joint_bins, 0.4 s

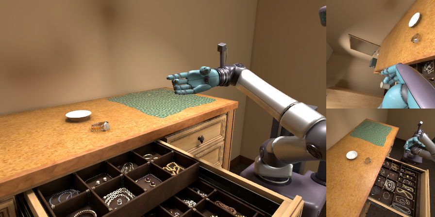R joints -38 58 -143 118 -58 -95 -141, 429 -156 1466, 91 37 17, 40 -87 -28, 92, tips 15 -12 123, 19 106 124, 4 84 123, -13 90 122, -28 98 105. Torso joints 725. Camera 926 258 1551, -66 -69 -28, -72 69 0

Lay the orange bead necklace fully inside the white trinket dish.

128 128 127 128 128 128 128 190 128 128 128 127 128 128 129 113 103 130 108 92 131 95 91 128
